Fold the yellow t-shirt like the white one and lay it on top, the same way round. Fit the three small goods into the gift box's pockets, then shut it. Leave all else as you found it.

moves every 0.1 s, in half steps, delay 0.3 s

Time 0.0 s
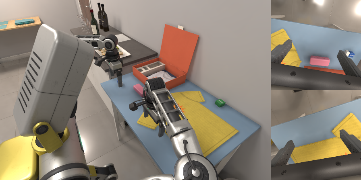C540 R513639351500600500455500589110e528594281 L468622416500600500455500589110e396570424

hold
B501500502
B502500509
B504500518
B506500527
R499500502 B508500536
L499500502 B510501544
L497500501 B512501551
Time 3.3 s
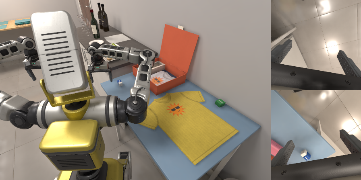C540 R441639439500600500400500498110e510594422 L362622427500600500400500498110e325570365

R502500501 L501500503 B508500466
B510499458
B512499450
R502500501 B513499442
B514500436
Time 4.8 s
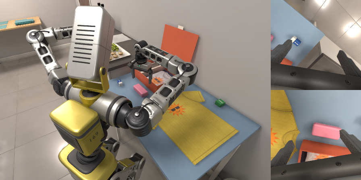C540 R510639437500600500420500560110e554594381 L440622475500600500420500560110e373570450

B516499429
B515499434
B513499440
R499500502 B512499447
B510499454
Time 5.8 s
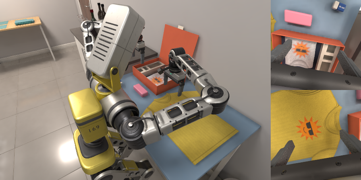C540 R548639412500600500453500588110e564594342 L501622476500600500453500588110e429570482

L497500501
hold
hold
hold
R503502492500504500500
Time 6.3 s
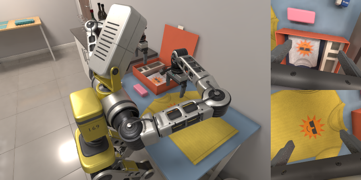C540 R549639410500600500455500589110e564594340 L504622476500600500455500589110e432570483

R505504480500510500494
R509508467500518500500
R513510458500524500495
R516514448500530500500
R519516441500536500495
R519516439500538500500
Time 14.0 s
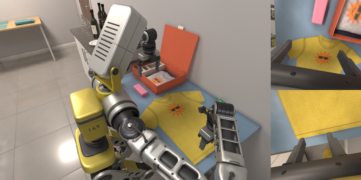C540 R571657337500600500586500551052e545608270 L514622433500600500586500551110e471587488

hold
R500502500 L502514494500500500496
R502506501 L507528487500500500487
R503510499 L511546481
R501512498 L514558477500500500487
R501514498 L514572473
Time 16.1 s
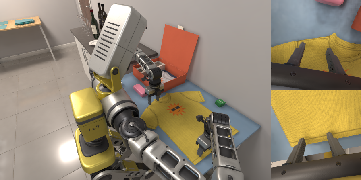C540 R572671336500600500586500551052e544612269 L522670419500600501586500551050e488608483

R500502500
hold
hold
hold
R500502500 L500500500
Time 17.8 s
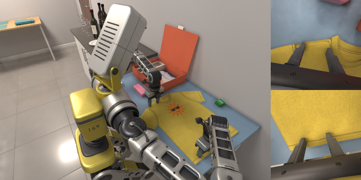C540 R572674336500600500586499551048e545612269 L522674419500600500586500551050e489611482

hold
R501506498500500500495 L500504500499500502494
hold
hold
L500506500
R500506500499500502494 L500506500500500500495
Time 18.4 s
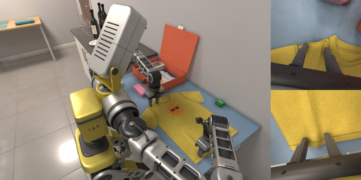C540 R572674336500600500586500551040e545612269 L522674419500600500586500551039e489611483

hold
hold
hold
R499506497500500500495 L499506502499500502495
hold
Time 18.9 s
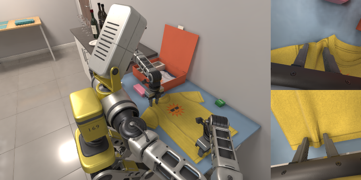C540 R572674336500600500586500551035e545612270 L522674419500600500586500551035e488611483

hold
hold
R501506498497500501495 L498506499500500500495
hold
hold
hold
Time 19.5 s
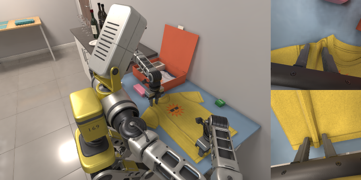C540 R572674336500600500586500551025e545612270 L522674419500600500586500551025e488611483

R500506500500500500495 L498504499501500503495
L498506499
hold
hold
R499506497499500502494 L500506500499500502495
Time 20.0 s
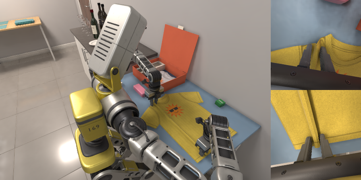C540 R572674336500600500586500551020e545612270 L522674419500600500586500551020e489611482

hold
hold
R500506500500502500500 L497506501500500500500
R500506500500502500493 L497506501500500500492
R499506497500500500493 L500506500500500500492
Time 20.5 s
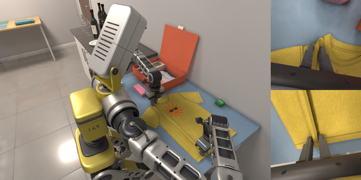C540 R572674336500600500586500552015e545612270 L522674419500600500586500551015e489611482

L500506500
hold
R501508498499500502500
hold
hold
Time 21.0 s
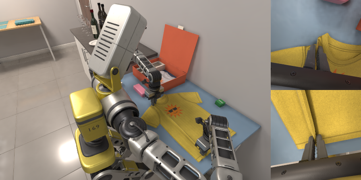C540 R572674336501600500586499551007e545612269 L522674419501600500586499551006e488611483

hold
R501506498
hold
hold
hold
hold
hold
hold
R501508498
hold
hold
R501506498
hold
hold
hold
hold
hold
R501508498
hold
hold
R501506498
hold
hold
hold
hold
hold
hold
R501508498
hold
hold
R501506498
hold
hold
hold
hold
hold
R501508498
hold
hold
R501506498
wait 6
R501508498
hold
hold
R501506498 L500504500
R501504498 L500502500
R501500498 L499498502499500502495
R500496500 L501494503
R502490501500500500495 L503488503
R504484501 L503484503
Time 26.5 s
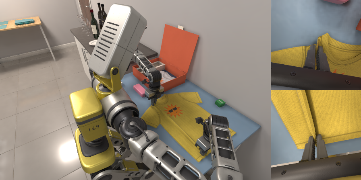C540 R572674336500600500586500551006e545612270 L522674419500600500586500551004e488611483

R506480502 L505480504
R507480505 L507478505
R509478505 L511478506
R513476507 L512476508
R516474508 L514472509
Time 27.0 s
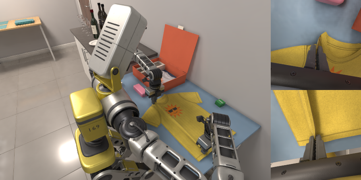C540 R573670336500600500586500551003e545612270 L523670420500600500586500551004e488608483

R518472510 L518470510
R521468512 L521470514
R524466515 L524468515
R526466516 L528466516
R530464517 L529464519
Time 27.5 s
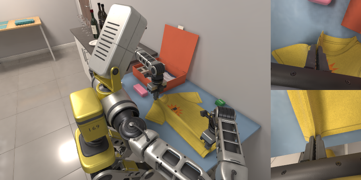C540 R577663339500600500586500551003e548610273 L527662423500600500586500551004e487605483

R534460518 L533460520
R535458521 L535458521
R539456522 L537456521
R541456523 L540454525e509472486
R544454526 L543454528
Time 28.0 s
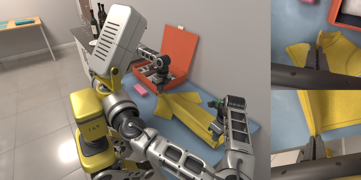C540 R585653343500600500586500551003e554606280 L535652427500600500586501551004e488601482

R548450527e520468545 L545452529
R548448527e521470550 L547450529
R548448527e518474551 L546448527
R543458523 L540454525
R536464519 L535464521
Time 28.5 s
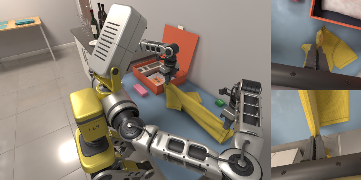C540 R597640350499600500586501551003e560600292 L546640434499600499586501551004e491595478

R526472516 L526474516
R518482510 L516484510502498501500
L507492505
R502498501
hold
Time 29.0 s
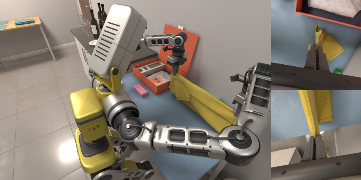C540 R606630356499600500586501551003e563595302 L556630440499600500586501551004e494591473

hold
hold
hold
hold
hold
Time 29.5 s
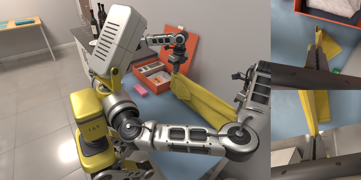C540 R607629356500600500586500551003e563595303 L556629440499600500586501552004e495591473

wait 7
R497502497 L498502499
R493506495 L493504495
R488510492 L488510492
R482512490 L482514490
R477516486 L479516488
R474518484 L477518486498502499500
R474520484 L476522485
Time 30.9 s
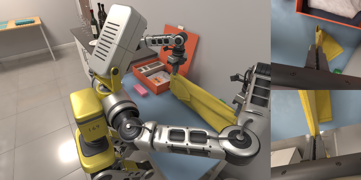C540 R604631354500600500586500551003e562596299 L554631439499600500586500552004e494592474

R476522485 L475522487500500500500
R476522485501500498500 L475522487501500498500
R476522485 L476524485501500496500
R476524485503500497500 L476524485503500497500
R476526485504500495500 L477524488504500495500e491500507
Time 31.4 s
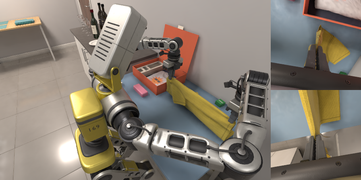C540 R597637350501600500586499551003e559600291 L547637435500600500586500551004e491595478

R476526485504500495500 L477526486504500495500e488500511
R477526486504500495500 L477526486502500494500
R477526486504500495500 L477528488502500494500
R477528486504500495500 L475528487504500495500
R477528488502500494500 L477528486504500495500
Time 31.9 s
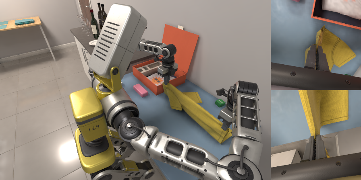C540 R591643347505600503586494551003e555603282 L541643431505600503586494551004e488596481

R477528486502500494500 L477528486504500495500
R477528486504500495500 L477528488504500495500
R479528486504500495500 L477526488502500494500
R479526488504500495500 L479526488502500494500
R479526488502500494500 L479526488504500495500
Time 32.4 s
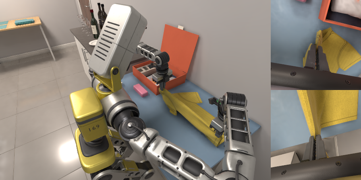C540 R584651343510599506585488551003e549607274 L535651427510599506585488551004e487599482

R479526486504500495500 L481526487505500493500
R481526487505500493500 L481526487505500493500
R481524489505500493500 L481524489505500493500
R482522490505500493500 L481522489505500493500
R482522490505500493500 L482522490505500493500
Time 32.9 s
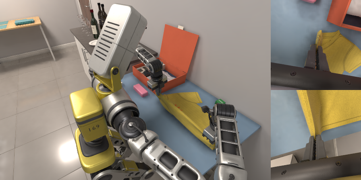C540 R579658339516598510585482550003e543610268 L529658424516598509585481550004e487601483

R482524490505500493500 L482524490505500493500
R482524490505500491500 L482524490505500493500
R482522490503500491500 L482522490505500493500e511502493
R484520490503500492500 L484520490505500493500
R486520491505500493500 L486520493505500493500
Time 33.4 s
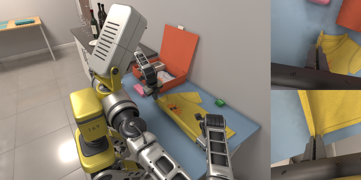C540 R574665337522596514583474549003e535612262 L524665421523596514583474549004e489604482

R488518492505500493500 L487518493505500493500
R489514494504500495500 L489514494502500494500
R493510495 L493510495501500496500
R497506497501500498500 L494506498
hold
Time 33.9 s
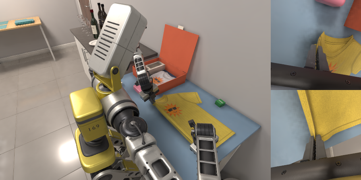C540 R570670335528594517581467548003e529613258 L521670419529594517581467548004e492605480

hold
R500500500
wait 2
R500500500500500500510 L500500500501500498510
R500500500500500500505 L500500500501500498505
hold
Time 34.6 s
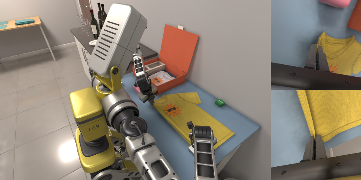C540 R570670334529594517581466548003e528613257 L520670419529594517581466548004e492606479

R498500499501500498507 L498500499500500500506
R496498499501500498517 L496500499502500501516
R494496498 L497498497
R495496496500500500507 L495496496500500500507
R491494495 L491494495
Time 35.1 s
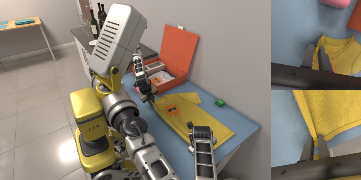C540 R569670334530594518581465548024e527613257 L519670418530594518581465548024e493606479

R487490493500500500506 L487490493500500500506
R486486491e481506493 L484486490
R486482491499500502505e485506495 L486482491499500502506
R489478494499500504500e494504498 L489478494497500503500
R492474497495500507504 L493474495495500507504
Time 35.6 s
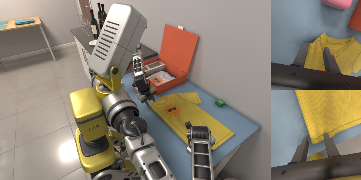C540 R567668332530594518581465548037e524613256 L517668417530594518581465548037e494605478

R495470496494500511500 L495468496494500511500
R497466497493500513503 L497466497493500513500
R496466499494500511500 L496468499494500511500
R496472499495500509500 L498472499495500509504
R498482499495500507500 L498480499496500505500
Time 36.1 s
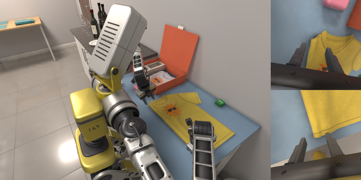C540 R565660331523596514583473549049e526613256 L515660415523596514583473549047e491601479

R500488500 L500488500499500504500
L500496500
hold
hold
hold
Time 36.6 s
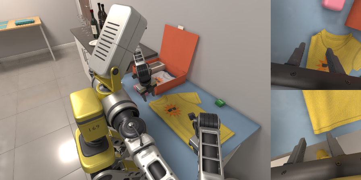C540 R564656331518598511584479550049e529613258 L514656415518598511584479550051e490599480

R512502508499500502500 L513500507497500501500
R526502516497500503500 L528500516497500503500e488502509
R543502528496500505500 L546502527496500505500e485504512
R556504534495500507500 L558504535496500505500
R568506541495500509500 L568506541495500509500
R575506546495500509500e569486564 L576508544495500509500
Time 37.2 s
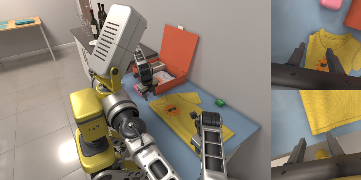C540 R568656333517598510584481550049e535611262 L518656418517598510585481550051e488600482

R571510544495500509500e560484564 L574510543495500509500
R566510540495500509500 L567510538495500509500
R558510535493500508500 L558510533495500509500
R550512532493500508500 L550512528495500509500
R541512527495500509500 L541514523495500509500
